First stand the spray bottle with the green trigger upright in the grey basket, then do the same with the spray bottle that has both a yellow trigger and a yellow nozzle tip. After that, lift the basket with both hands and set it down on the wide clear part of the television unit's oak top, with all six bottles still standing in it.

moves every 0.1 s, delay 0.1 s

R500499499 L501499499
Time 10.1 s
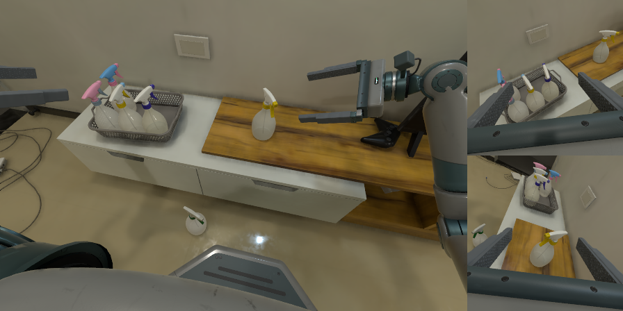C553 R550588367419545539527470591128e628611280 L396568355550546574582502443128e357611263

R504499501 L504502499500501501500
R509499503499500499500 L508508498499504501500
R520499509498500497500 L518520496498508503500
R531499515497499494500 L529534493496514504490
R540500520497500492500 L539548490495519506500
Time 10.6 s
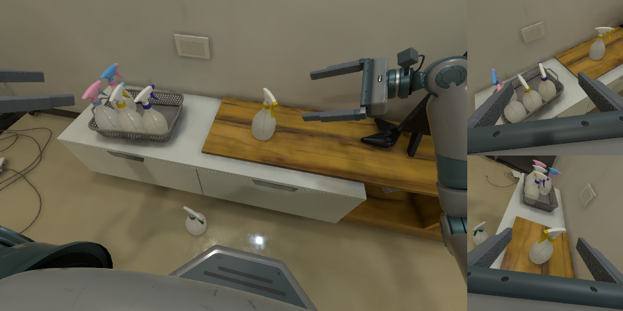C553 R553587369420547538526471592128e629610281 L399572354553548570579503439125e357612263

R544503523497500491500 L545558487495523507489
R538503521497501492500 L547564484496525508500
R527502517 L546567482497526507488
R515500511498501497500 L543569479497526506500
R507499506 L540570476498526505491
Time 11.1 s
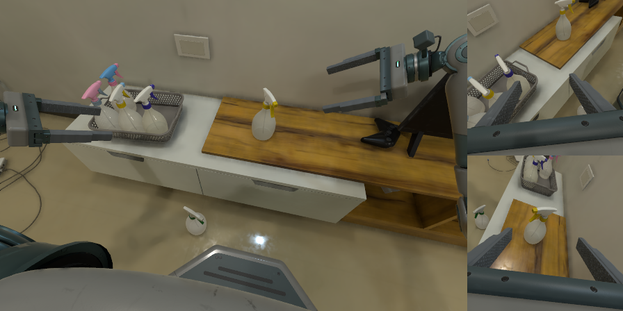C553 R568589377425556536523472593128e633600285 L418598349567558546554505416095e362619259

R503499502500500499500 L536570473499526504500
L533570472500526502489
L531571471500527501500
L530572472499527500495
L529572476498527499500e519517501
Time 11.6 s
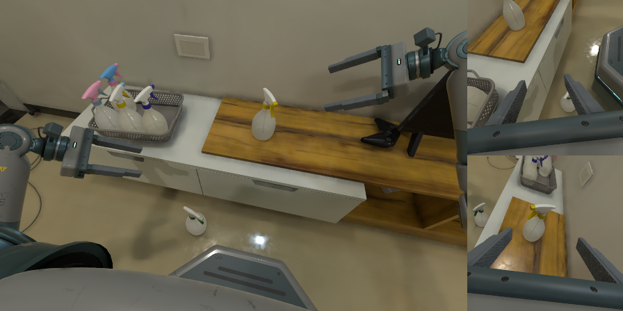C553 R569589378426557535523472593128e633599287 L433628338577561518518506402070e370628253

L529572480497526498500e520517511
L529572485496524497500e522517517
L529572488496520498500e523517519
L528568491497514499500
L527564492498508500500
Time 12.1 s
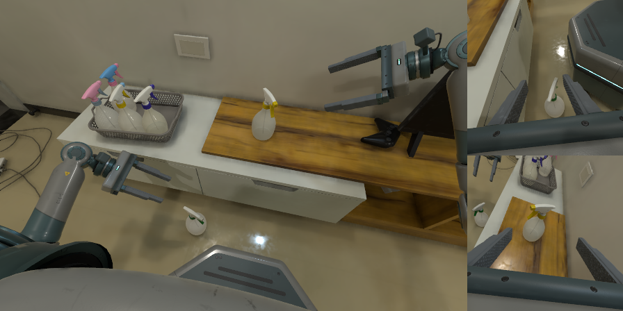C553 R569589378426557535523472593128e633599286 L446662330581557485481501402070e381636257

L522551494
L516537496
L510522498
hold
hold
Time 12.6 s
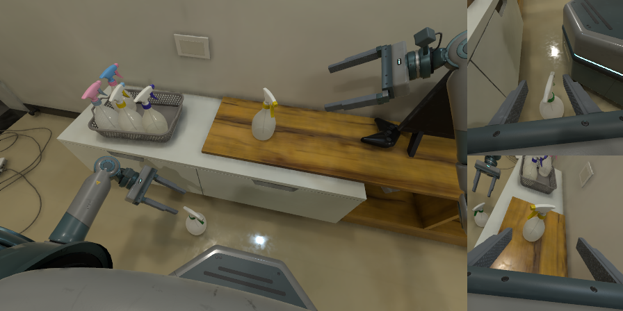C553 R569589378426557535523472593128e633599286 L453677329580557482478500402070e387640257

hold
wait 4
R499498499 L499498500
hold
hold
hold
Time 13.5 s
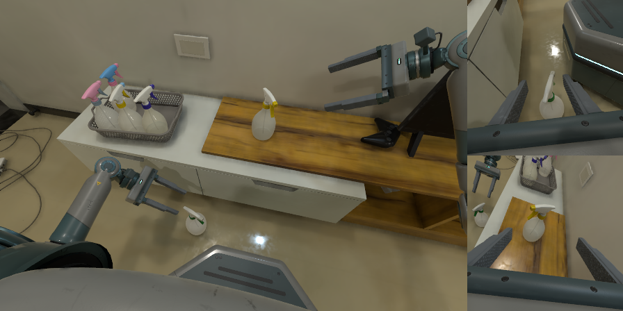C553 R569588378426557535523472593128e633599287 L453677329580558482478500402070e387640257

L501500500
L504506499
L508514498e511506498
L513526496e516510497
L518536495e521512497
L521541495
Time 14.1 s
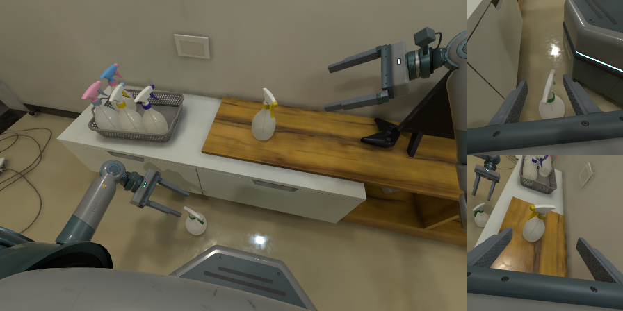C553 R569588378426557535523472593128e633599287 L455683328580557482478500402070e389642256

L521540495
L517534496
L513526496
L508516498
hold
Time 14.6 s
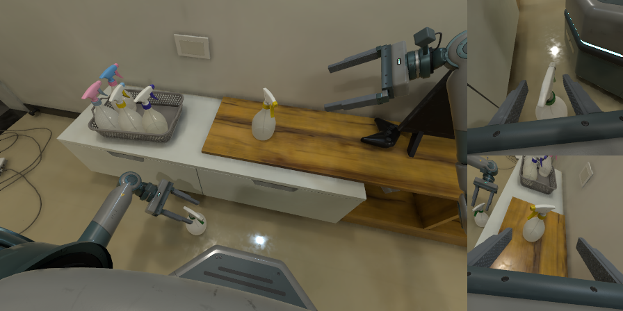C553 R569588378426557535523472593128e632599287 L463699326580557482478500402070e397646255

hold
L500500500500500500460
L500499500500500500460
L500499500500500500460
L500499500501500500469
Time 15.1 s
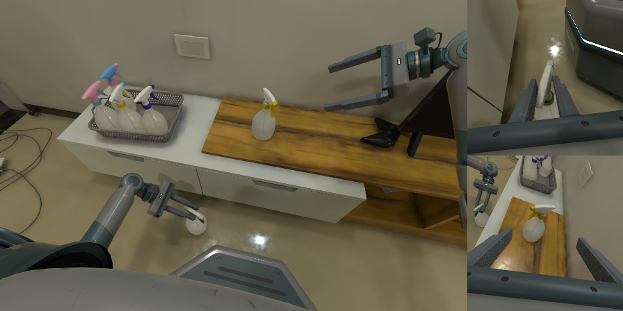C553 R569588378426557535523472593128e632599286 L463699326580557482478500402028e398646255

hold
hold
L500498500500500500500
L500492500
L500483500e498499498
L500468499e494497498
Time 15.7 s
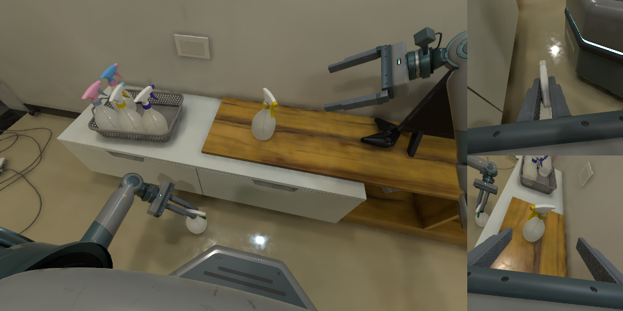C553 R569588378426557535523472593128e632599286 L464698326580557482478500402016e397646255

L500456499e491496498
L499456499e490495500
L500465500
L500480500
L500490500
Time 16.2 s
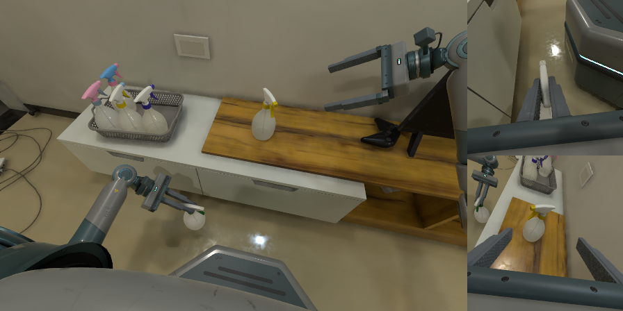C553 R569588378426557535523472593128e632599287 L463683326580558482478500402016e394644255

hold
hold
hold
L499492501500499500500
L498483503500497500500
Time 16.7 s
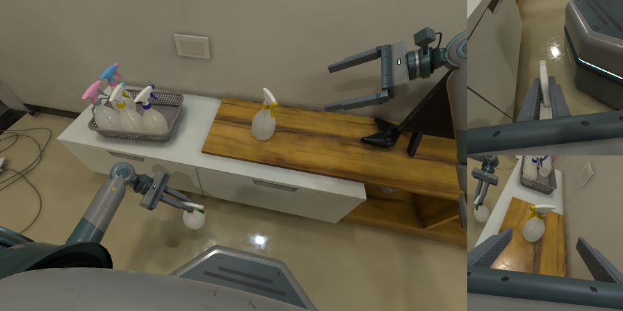C553 R569588378426557535523472593128e632599286 L463682326580557482478500402016e394644255

L495465506500494500500
L493448509500491500500e490494498
L491432513500489500500e487493502
L490423515500487500500e486491507
L490418517500487500500e484490515
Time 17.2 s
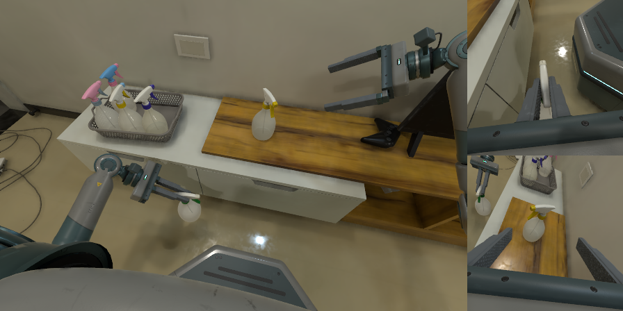C553 R569588378426557535523472593128e632599286 L460660331581558493491500400016e389642255

L490416519500486500500e483487523
L491416522500487499500e482485531
L491417524500486499500e482482539
L491417527500487499500e482479546
L492418529500486499500
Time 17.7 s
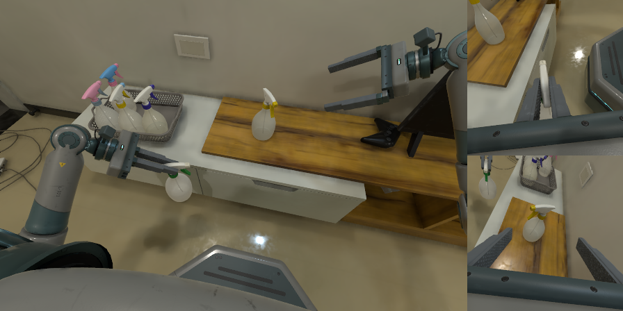C553 R569588378426557535523472593128e633599286 L456626340580559509512500401016e381635268

L492418532501487499500
L493419535501487499500
L494420537501487499500e483456562
L495422540501487499500e486452562
L494424543501487499500e489449560
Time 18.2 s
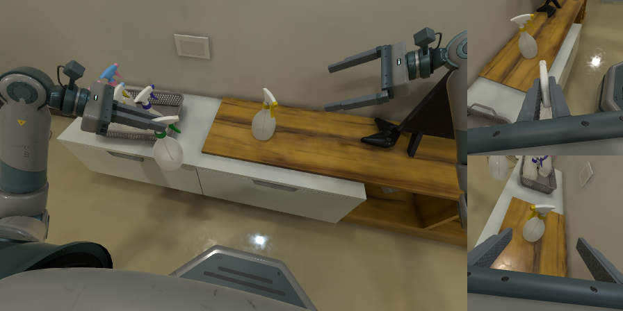C553 R569588378426557535523472593128e633599286 L454596353578559523528500404016e374622287

L493426547501486499500e492446556
L490429551501485499500e495445551
L486432555501484499500e498445546
L480439560501482499500e502451540
L474447565501481499500e505457535
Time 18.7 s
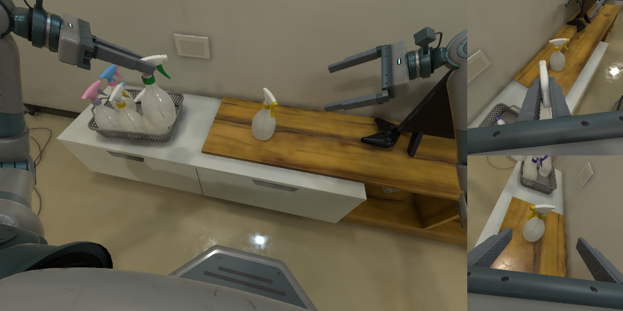C553 R569588378426557535523472593128e633599286 L450566374572558538547500412016e370599311

L467460570501479499500
L460474573501478500500
L454490574502477500500
L449505573502477500500
L448521569501477500500e504504502
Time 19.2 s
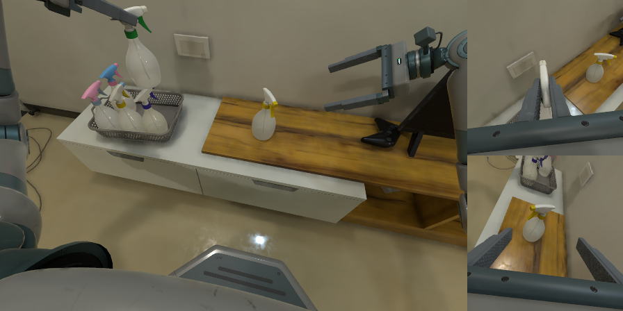C553 R569588378426557535523472593128e633599286 L432553407556558559573499432016e372583323

L449533564501479501500e505512499
L455547554501482501500e505521494
L461557544501485501500e503527489
L470565529501489501500e501532483
L479568517e501535479
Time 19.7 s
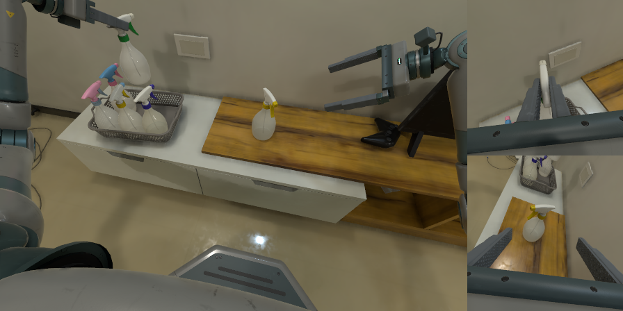C553 R569588378426557535523472593128e633599286 L415569428541557571587499450016e373588321

L487566508500497501500
L491562503
L494554500
L495547499
L496540498
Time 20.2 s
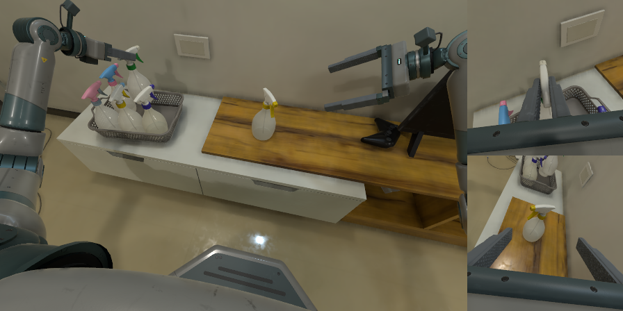C553 R569588378426557535523472593128e633599286 L410597431538557573589500454016e373602311

L497535499
L497529499e505516491
L498524499
L498518499
L499513499
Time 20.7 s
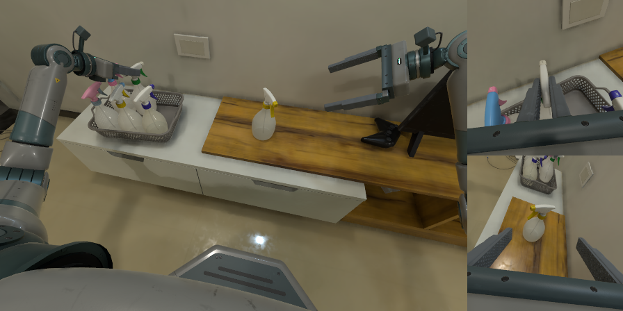C553 R569588378426557535523472593128e633599286 L408609431538557572589500454016e374608306

L499507500
L500503499500500500530
L500500499
hold
hold
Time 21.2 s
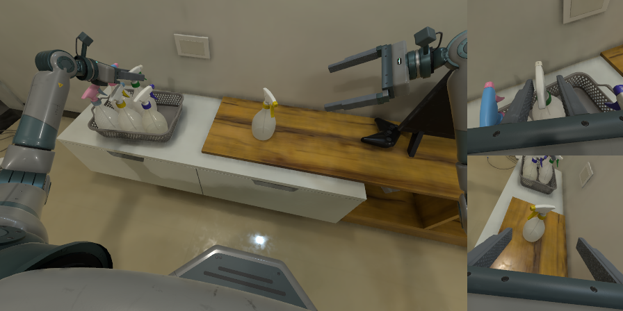C553 R569588378426557535523472593128e633599286 L408612431538557573589500454046e374609306

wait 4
L501498499
hold
hold
L499491497
L498482495
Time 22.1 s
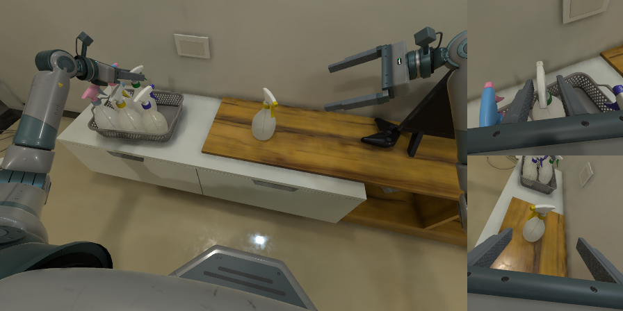C553 R569588378426557535523472593128e633599286 L408611431538558572589500454046e374609306

L496468491
L496458488
L500448486e490480507
L509445484499501499500e494478512
L529448483496502498500e502480520
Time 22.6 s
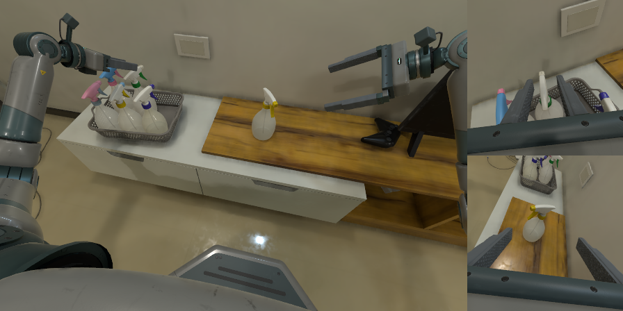C553 R569588378426557535523472593128e633599286 L408594426538557572589500454046e370602307

L550454482494502497500e511483528
L568463483493502497500e521487534
L576469483494502497505e528491537
L578472482495501498500e533492538
L578473480496499499506e538493539
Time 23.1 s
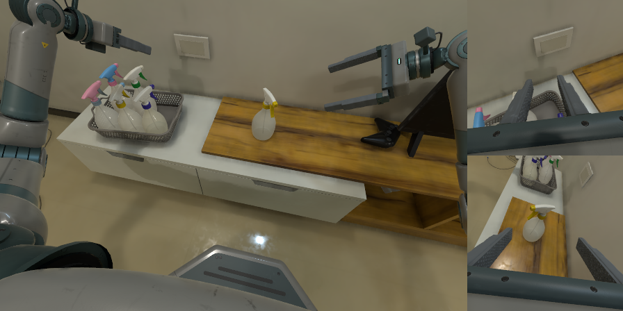C553 R569588378426557535523472593128e633599286 L430580420542561567588493452051e375597317

L578475479498497500500e542493538
L578478479500495500504e546495537
L578484478502494500500e550501533
L578491476504493499503
L577499474505493498500e546505522
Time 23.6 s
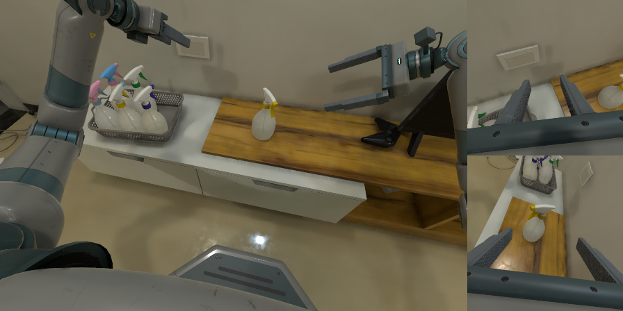C553 R569588378426557535523472593128e633599286 L463572412537562569590492458061e392594333

L577506472505493496504e541505517
L576513470503495494500e534500515
L575517468501496493504e531493516
L575517466497496494500e532478522
L574513465494494496500e540461529
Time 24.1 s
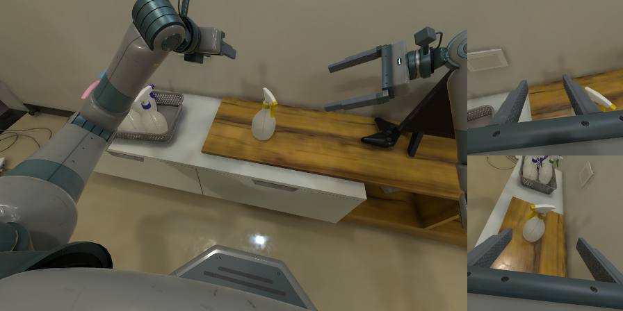C553 R569588378426557535523472593128e632598286 L498577398534557575594487467069e412593343

L572503463492491501500e556440537
L566492464492488505500e572423537
L554485467494486509500e575418531
L542482472496485512500e571416521
L531488478498486512500e559413511
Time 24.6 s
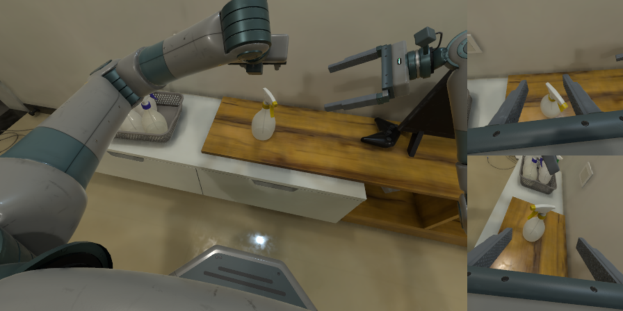C553 R569588378426557535523472593128e632598286 L523575386520564574598490483069e433571355

Re499500500 L520509493499490509500e533430504
L510530506499494505500e507454501
L502539513e493477500
L499532512e491487500
L499517506e493493500
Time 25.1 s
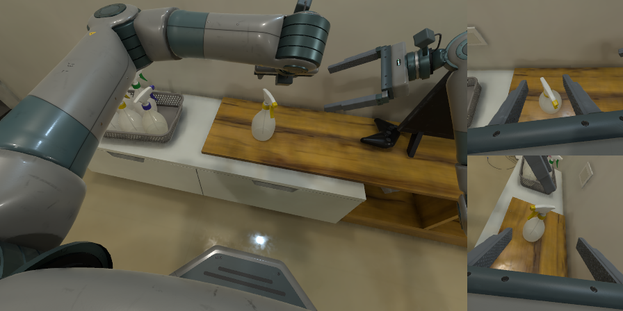C553 R569589378426557536523472593128e632599286 L530583385504566575600501495069e447545358

L499507502e495497500
hold
hold
hold
hold
hold
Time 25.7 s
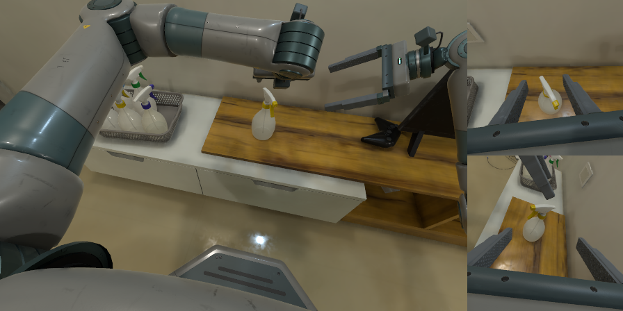C553 R569588378426557535523472593128e632599286 L530586386504567574600500494069e445542357

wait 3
L499504501e499499500
L499510504e498497500
L499520508e498499500
L499528512e499505500
L500534514
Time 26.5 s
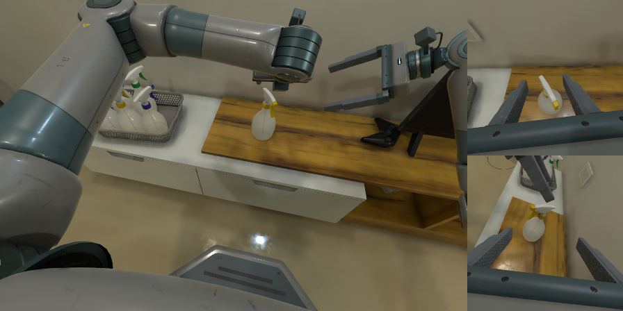C553 R569588378426557535523472593128e632599286 L530589387504567574600500494069e445542357

L500536516
L500535515
L499532514
L499526511
L499518508
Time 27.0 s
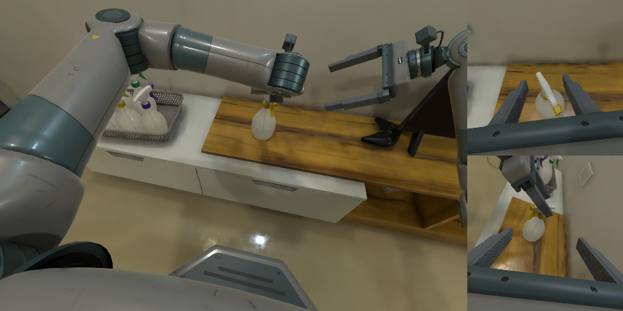C553 R569588378426557535523472593128e632598286 L530604394504567574600500494069e444550358

L500510504
hold
hold
L499500500500500500460
L499500500500500500460
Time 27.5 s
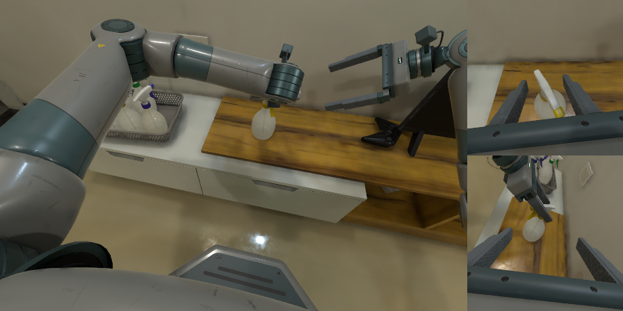C553 R569588378426557535523472593128e632598286 L530608396504567574600500494069e444552358

L499499500500500500460
L499499499500500500461
hold
hold
hold
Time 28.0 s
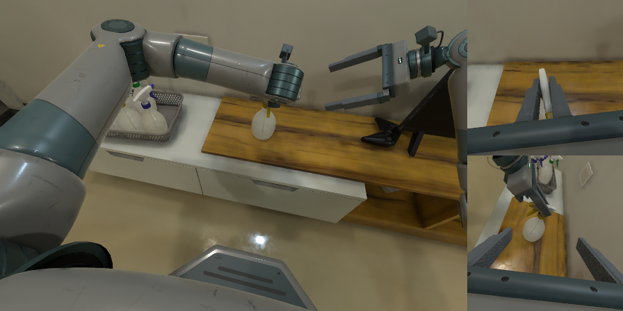C553 R569588378426557535523472593128e632598286 L530608396504567574600500494017e444552358

hold
L500497500
L500491500
L500482500
L499467499
L499455499e497474500
L499456499e499471499
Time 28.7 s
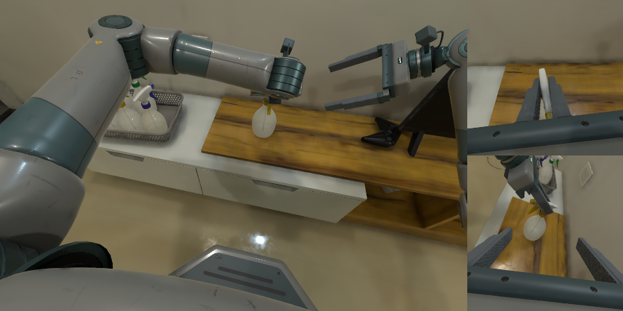C553 R569588378426557535523472593128e632598286 L530602396504567574600500494017e444547358

L500465500e500477499
L499481500
L500489500
hold
hold
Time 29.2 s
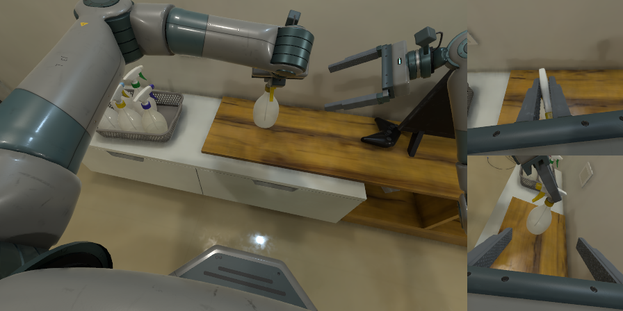C553 R569588378426557535523472593128e632599286 L530592396504567574600500494017e444541357

hold
L494495502
L486490505
L473481512500501499500
L461473518500502499500
